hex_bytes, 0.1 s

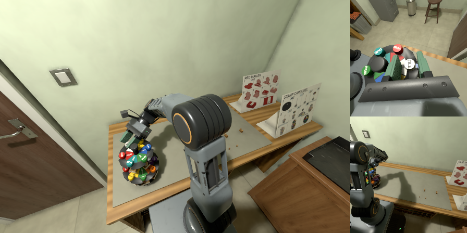R -205 431 314, -56 47 -68, -77 0 64, 38. Base. Camera 664, 0 66 75, 100 0 0

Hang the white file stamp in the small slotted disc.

8028027AE7FC7F57F897F800800800
